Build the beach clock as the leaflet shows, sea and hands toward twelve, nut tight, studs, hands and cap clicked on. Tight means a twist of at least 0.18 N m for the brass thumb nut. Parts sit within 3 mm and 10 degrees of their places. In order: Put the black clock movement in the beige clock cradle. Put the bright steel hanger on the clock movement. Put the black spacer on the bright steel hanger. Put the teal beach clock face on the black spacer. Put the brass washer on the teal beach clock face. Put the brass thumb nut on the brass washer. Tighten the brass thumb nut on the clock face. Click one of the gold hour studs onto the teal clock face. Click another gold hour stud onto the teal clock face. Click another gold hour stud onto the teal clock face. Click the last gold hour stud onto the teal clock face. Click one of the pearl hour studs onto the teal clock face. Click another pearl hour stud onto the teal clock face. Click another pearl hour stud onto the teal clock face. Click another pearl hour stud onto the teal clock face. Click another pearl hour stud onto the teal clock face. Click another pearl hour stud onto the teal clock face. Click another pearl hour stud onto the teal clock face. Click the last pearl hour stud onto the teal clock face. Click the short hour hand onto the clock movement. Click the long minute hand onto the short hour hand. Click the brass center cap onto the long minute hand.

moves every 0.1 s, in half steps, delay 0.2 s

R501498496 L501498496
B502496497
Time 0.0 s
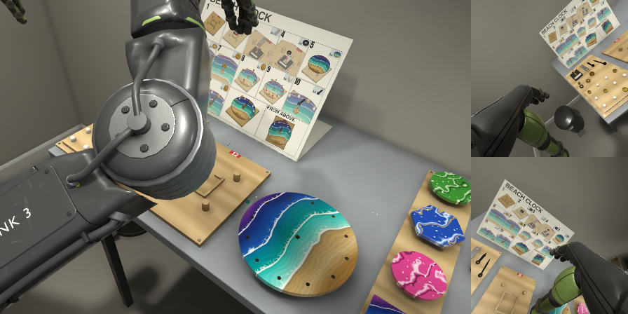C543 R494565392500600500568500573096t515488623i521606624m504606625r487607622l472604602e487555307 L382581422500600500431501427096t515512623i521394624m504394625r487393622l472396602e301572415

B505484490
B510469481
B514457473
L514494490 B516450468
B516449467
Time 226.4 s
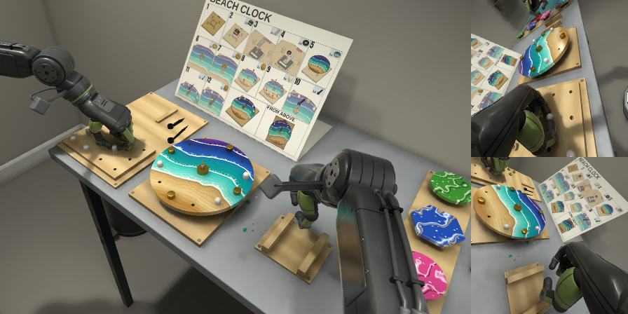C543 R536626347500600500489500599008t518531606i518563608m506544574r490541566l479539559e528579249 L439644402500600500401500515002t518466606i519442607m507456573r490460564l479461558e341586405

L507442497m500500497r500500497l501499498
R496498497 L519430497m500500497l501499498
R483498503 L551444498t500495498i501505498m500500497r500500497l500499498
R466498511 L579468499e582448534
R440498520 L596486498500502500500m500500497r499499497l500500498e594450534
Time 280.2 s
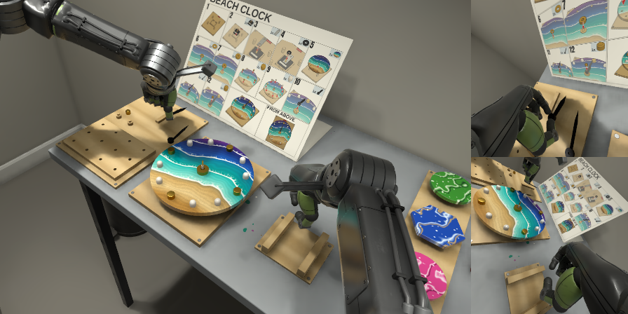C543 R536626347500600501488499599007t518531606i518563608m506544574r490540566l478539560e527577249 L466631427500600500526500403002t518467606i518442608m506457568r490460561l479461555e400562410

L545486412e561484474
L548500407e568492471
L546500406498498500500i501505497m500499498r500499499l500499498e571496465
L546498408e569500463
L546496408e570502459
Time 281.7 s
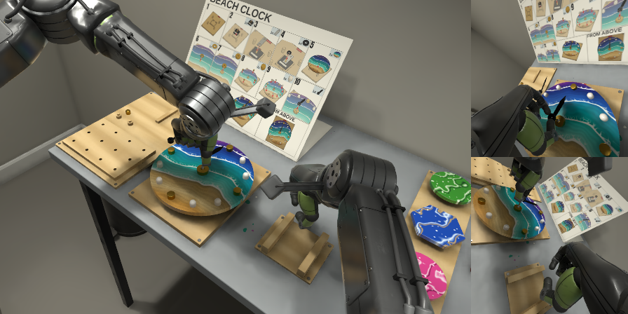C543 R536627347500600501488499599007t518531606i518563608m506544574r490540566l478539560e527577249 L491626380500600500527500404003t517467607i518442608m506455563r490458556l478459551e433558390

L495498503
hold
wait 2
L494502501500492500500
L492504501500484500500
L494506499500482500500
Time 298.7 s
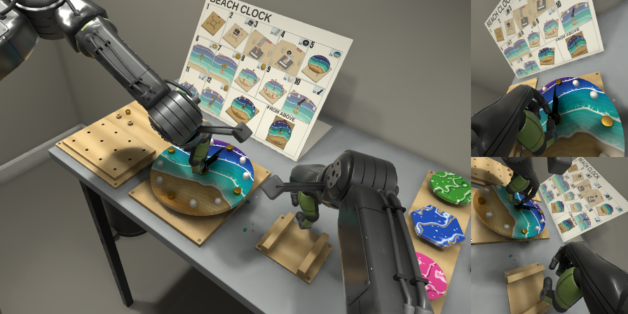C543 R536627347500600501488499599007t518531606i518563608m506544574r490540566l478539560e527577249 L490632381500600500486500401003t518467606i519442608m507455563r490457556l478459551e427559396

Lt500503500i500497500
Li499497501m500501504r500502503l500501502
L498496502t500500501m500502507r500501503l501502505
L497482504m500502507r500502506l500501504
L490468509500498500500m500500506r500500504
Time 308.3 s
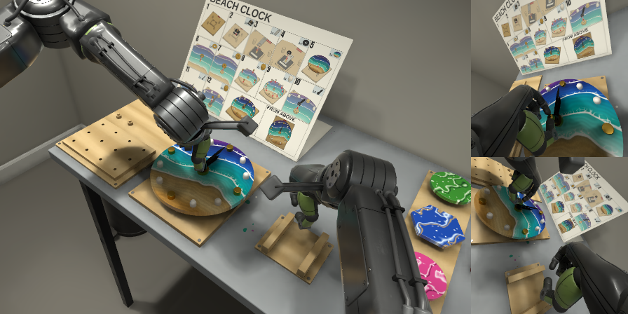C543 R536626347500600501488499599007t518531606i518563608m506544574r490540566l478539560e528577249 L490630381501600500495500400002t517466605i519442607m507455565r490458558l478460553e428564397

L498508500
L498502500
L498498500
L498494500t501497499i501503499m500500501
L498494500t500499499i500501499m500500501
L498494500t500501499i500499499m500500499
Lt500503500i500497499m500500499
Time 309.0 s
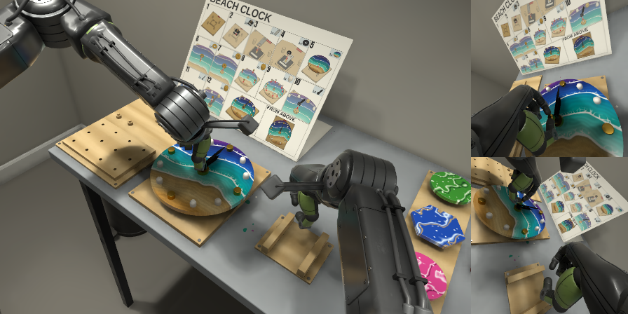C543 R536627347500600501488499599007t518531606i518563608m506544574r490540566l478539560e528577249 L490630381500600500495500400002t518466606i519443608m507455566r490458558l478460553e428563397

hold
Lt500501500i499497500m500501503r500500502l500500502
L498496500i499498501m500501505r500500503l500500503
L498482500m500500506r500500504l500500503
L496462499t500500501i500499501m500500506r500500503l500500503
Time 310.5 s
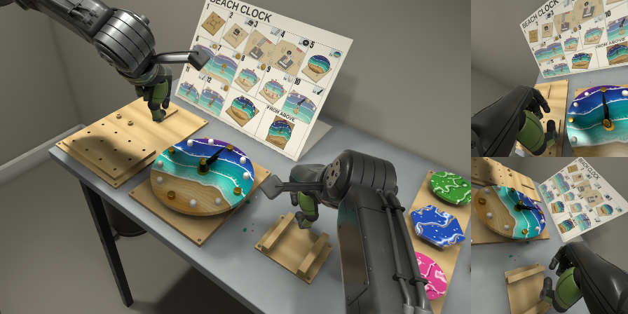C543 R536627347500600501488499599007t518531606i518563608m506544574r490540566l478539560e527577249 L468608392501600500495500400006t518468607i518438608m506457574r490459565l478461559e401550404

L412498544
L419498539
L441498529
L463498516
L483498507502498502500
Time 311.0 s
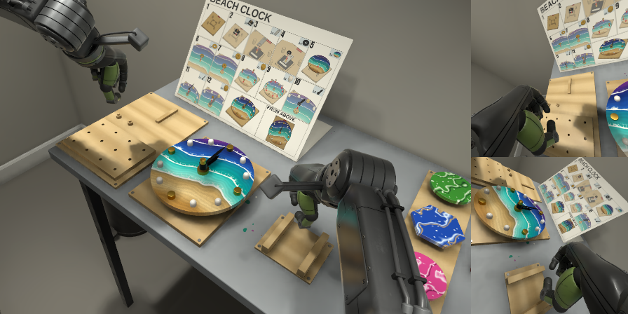C543 R536626347500600501488499599007t518531606i518563608m506544574r490540566l478539560e528577249 L442608405501600499495499400006t518468607i518438608m506457574r490460566l479461560e369560410

hold
hold
hold
Rt499494500i499506500 Lt500506500i499494500
Rt498484503i497517502 Lt498516502i497483501
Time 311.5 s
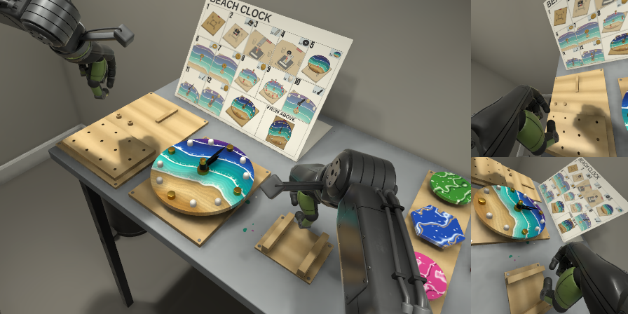C543 R536627347500600501488499599007t518531606i518563608m506544574r490540566l478539560e528577249 L439608407500600500495500400006t518468607i518438608m506457574r490460566l479461560e367561410

Ri498516502 Lt498517503i497483503
Li498488502
Rt499495501
Li500499500
hold
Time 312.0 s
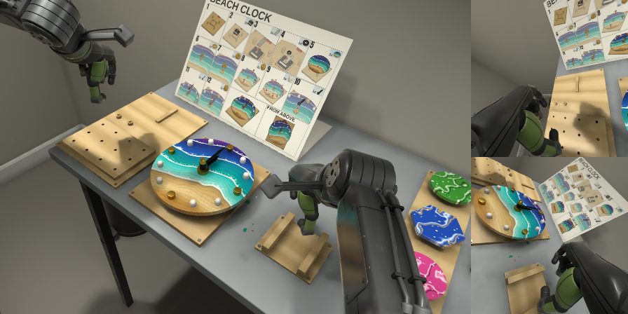C543 R536627347500600501488499599031t516515609i516580610m506544574r490540566l478539560e527577249 L439608407500600500496500400032t516485610i515420610m506457574r490460566l479461560e367561410

hold
hold
hold
hold
hold
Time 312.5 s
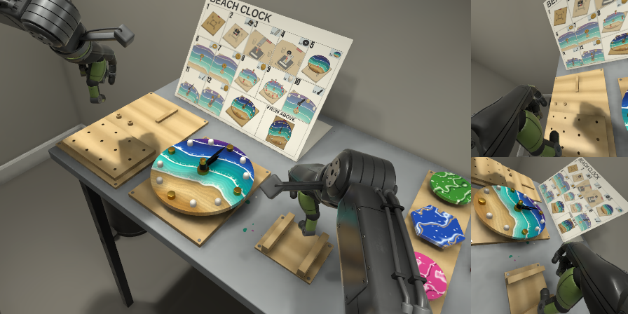C543 R536627347500600501488499599033t515513610i516580610m506544574r490540566l478539560e527577249 L439608407500600500496500400033t516486610i515420610m506457574r490460566l479461560e367561410

hold
hold
hold
hold
hold
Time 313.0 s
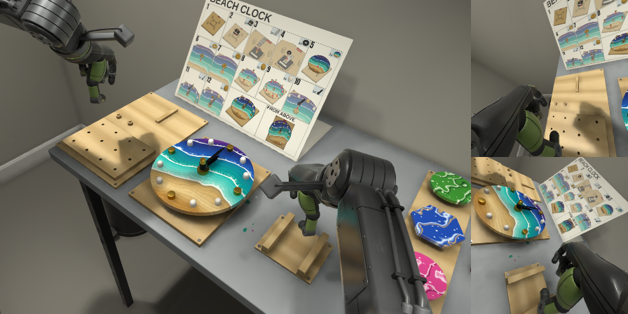C543 R536627347500600501488499599033t515513610i516580610m506544574r490540566l478539560e527577249 L439608407500600500496500400033t516486610i515420610m506457574r490460566l479461560e367561410

done
